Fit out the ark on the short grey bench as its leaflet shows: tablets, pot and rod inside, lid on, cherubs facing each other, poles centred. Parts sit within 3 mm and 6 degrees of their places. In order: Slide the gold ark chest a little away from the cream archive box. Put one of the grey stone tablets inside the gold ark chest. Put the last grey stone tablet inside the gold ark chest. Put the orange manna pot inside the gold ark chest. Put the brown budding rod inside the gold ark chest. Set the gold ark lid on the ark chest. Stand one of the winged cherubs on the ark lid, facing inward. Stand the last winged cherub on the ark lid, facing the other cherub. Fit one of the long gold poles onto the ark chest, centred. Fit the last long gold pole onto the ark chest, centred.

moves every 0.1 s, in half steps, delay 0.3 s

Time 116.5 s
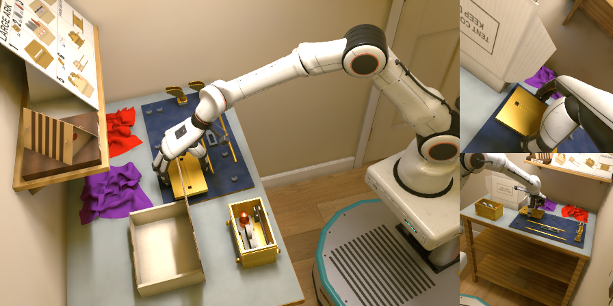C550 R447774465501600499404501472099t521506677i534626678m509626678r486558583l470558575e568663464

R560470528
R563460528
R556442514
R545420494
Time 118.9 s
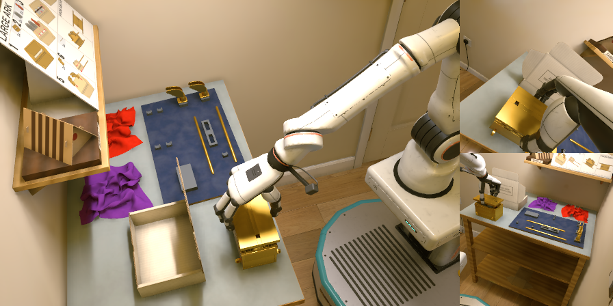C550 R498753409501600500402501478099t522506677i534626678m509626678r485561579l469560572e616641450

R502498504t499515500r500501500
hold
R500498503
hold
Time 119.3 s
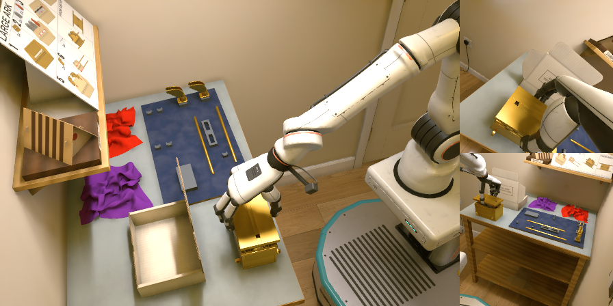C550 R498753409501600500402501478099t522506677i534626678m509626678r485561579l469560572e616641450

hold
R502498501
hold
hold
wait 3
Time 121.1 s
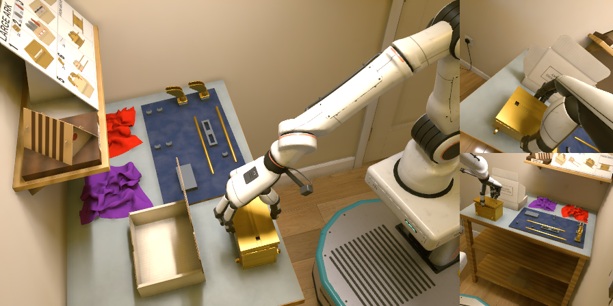C550 R498757409506600498402505479099t521506677i534626678m509626678r486561579l469560572e612642449

R504504501500500506500
R503504500
R503504500502500504500
hold
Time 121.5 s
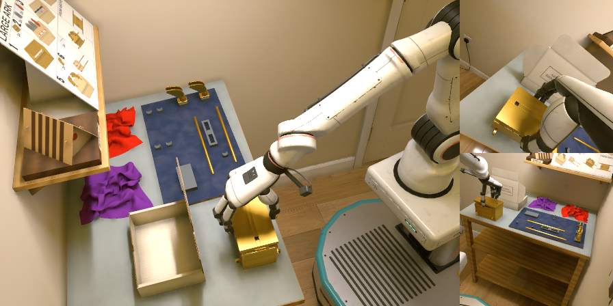C550 R497758409504600499402504479099t521506677i534626678m509626678r486561579l469560572e612641449

Rt501516500
R502498501502500501500
hold
hold
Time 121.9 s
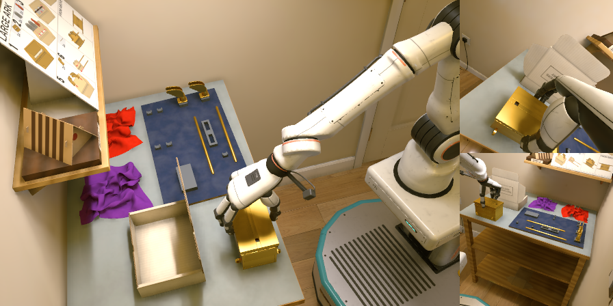C550 R498759409502600500402502479099t521506677i534626678m509626678r486561579l469560572e613641449

hold
R502498501t501508500i500497500m500496500
Rt499500500i500499500m500499500
Rt500499500i500501500m500501500
Rt500499500i500502500m500502500
Rt500499500i500503500m500503500
Rt500498500i500503500m500503500
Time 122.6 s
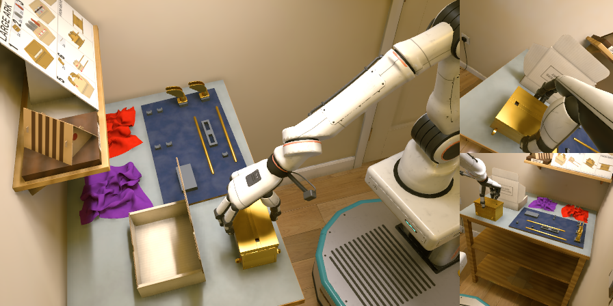C550 R498759409501600501402501479102t521504676i534627678m509628678r486561579l469560572e613641449

Rt500492500i500508500m500508500r500498505l501498504
Rt500493500l500498504
Rt500496500r500497510l501497508
Rr500499506l500499505
Rr500500505l500500504
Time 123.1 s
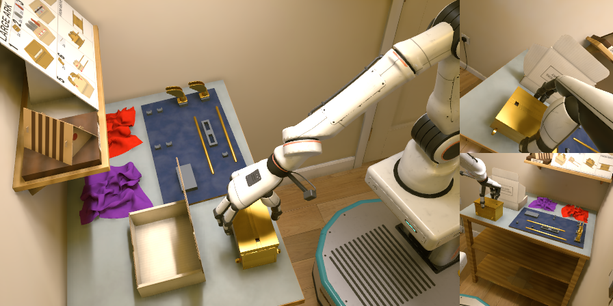C550 R498759409501600501402501479117t521497676i534635678m509635678r486559583l469558575e613641449

Rr500500503l501500502
Rr500499504l501500502
Rr500500503l501500502
Rr500499502l500500502
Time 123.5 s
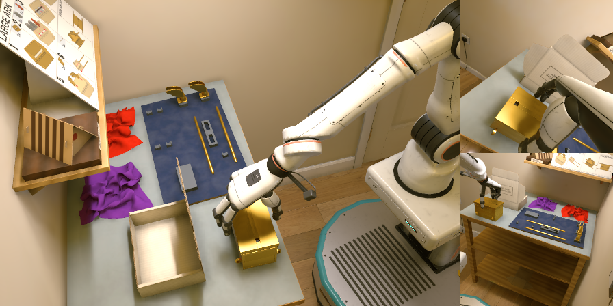C550 R498759409501600501402501479118t521496676i534636678m509636678r486558590l469557581e613641449

hold
Rl501499501
R500486503t500506500i500494500m500494500l501499501
R500462506t500512500i500488500m500488500l501499501
R495454527497508500500t500512500i500488500m500488500
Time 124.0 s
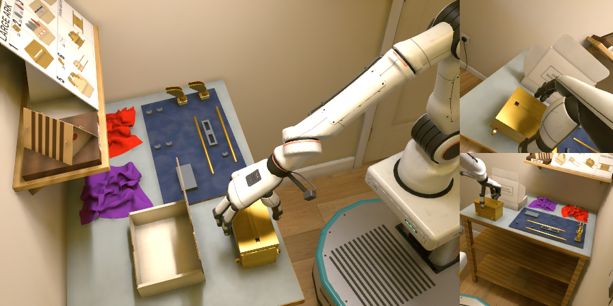C550 R498759409501600501402501479118t521496676i534636678m509636678r486557594l469556584e613641449

R485470563496518499500t500512500i500488500m500488500
R475488593496526499500t500511500i500488500m500488500
R472496606494528500500t500511500i500488500m500488500
R472498608494530500500t500510500i500488500m500488500
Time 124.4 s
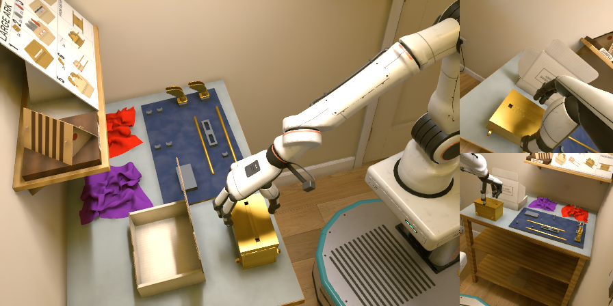C550 R496752416501600499401501485092t521510677i534623678m509623678r486557594l470555584e616641451

R473500611496530499500t500510500i500488500m500488500
R471500610497530500500t500509500i500488500m500488500
R471500610497530500500t500509500i500488500m500488500
R473500611497530500500t500509500i500490500m500489500
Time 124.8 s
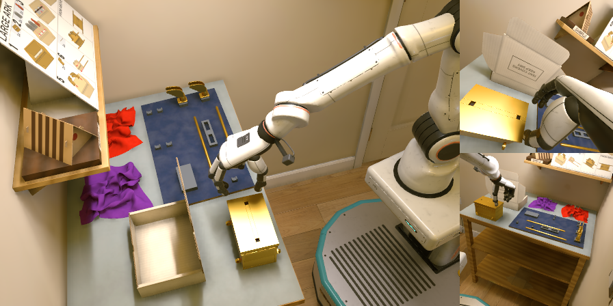C550 R490751438501600493400502507063t521523677i534607678m509607678r486557594l470555584e615641453

R473500611497530500500t500510500i500495500m500495500
R472500608498530499500t500501500i500499500m500499500
R472500608498530499500t501508498i499494499m500495499r500501498l500500499
R472500608497530500500t500501500i500499500m500499500r500501500l500500501
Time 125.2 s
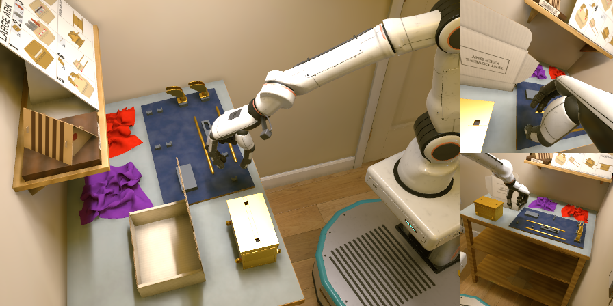C550 R483751461500599489404503529038t521534677i534594678m509594678r486557594l470555584e610642455

R472500608497530500500t500504500m500499500
R472500608499530502500t499502501r500500501l500500501
R472498608499532502500t500510498i499495499m500495499r500500499l501500498
R474500607497532500500t500501500i499500500m500501500r500499500l501500500
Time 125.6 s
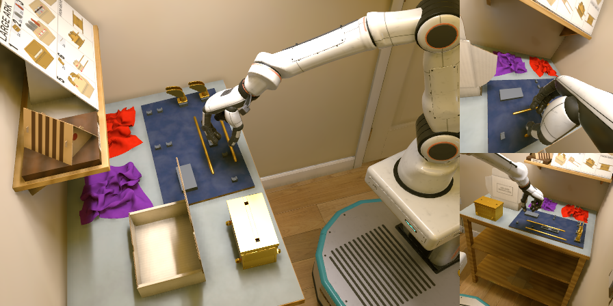C550 R477751484498599485413506549033t522538676i534592678m509592678r486558593l470555585e601644460

R472500608497530500500i500501500m500501500
R472500608497530500500t500496501m500503501r500500501l500500501
R472498608497530500500
R474500607498530499500
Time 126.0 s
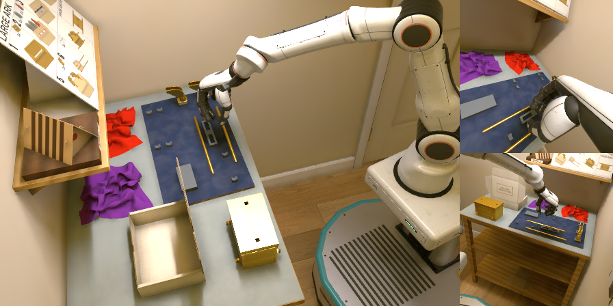C550 R470751507495598482426509567028t521542676i533591678m509592677r486557593l470555585e592648467

R472500608498530499500
R474500607499530502500
R474498607499532502500
R473498604497532500500
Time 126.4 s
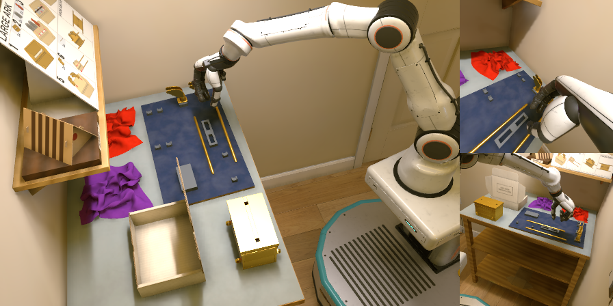C550 R464751530492597479443513581031t521540676i534593678m509593678r486557594l470555585e582656476

R472500603497530500500
R479510588499524502500
R486524559499516502500
R491524532502510501500
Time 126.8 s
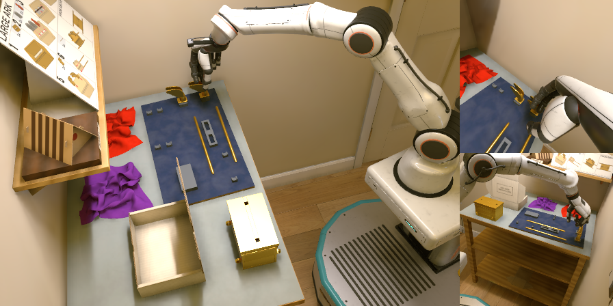C550 R458751553487597478463516592031t521540676i534593678m509593678r486557594l470555585e571669487

R496512510
hold
hold
hold
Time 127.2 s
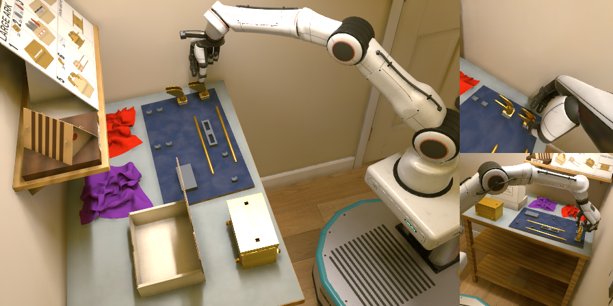C550 R455756562485596478471517594031t521540676i534593678m509593678r486557594l470555585e567676492

hold
R501496496
hold
hold
hold
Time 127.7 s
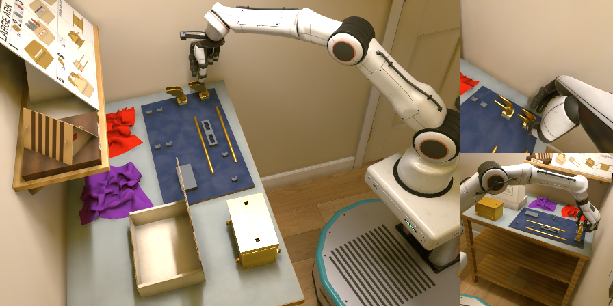C550 R455756562485597479471516594031t521540676i534593678m509593678r486557594l470555585e567676491

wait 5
R503514500
R503528500
R503536500
R501532498
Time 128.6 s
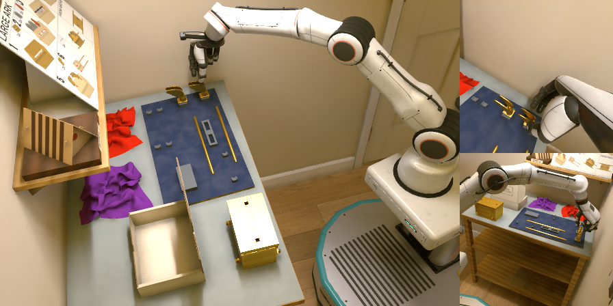C550 R455756562485597479471516594031t521540676i534593678m509593678r486557594l470555585e567676491

R503526497
R503520497
R503508500
hold
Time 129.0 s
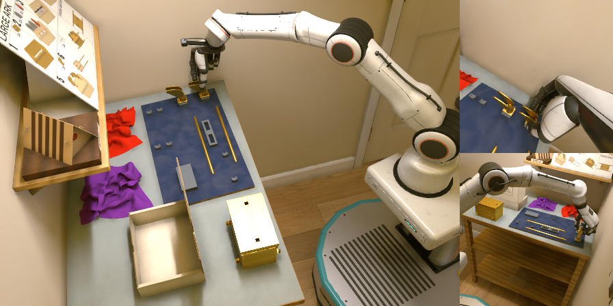C550 R455764562485597479471516594031t521540676i534593678m509593678r486557594l470555585e566677492

hold
R501498498
Rt500503500i500498500m500497500
Rt500505500i500496500m500495500
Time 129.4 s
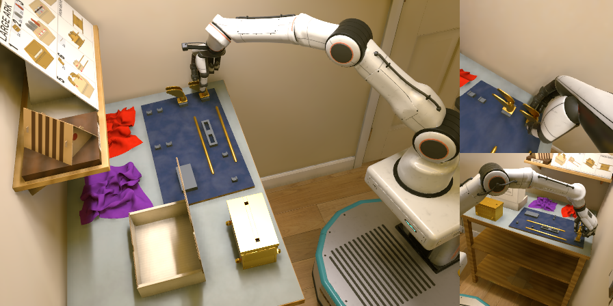C550 R455766562485597479471516594031t521540676i534593678m509593678r486557594l470555585e566677492

Ri500496500m500495500
Rt500504500i500495500m500494500
Rt500503500i500495500m500494500
Rt500499500i500495500m500499499
Rt500501500i499500500m500498499
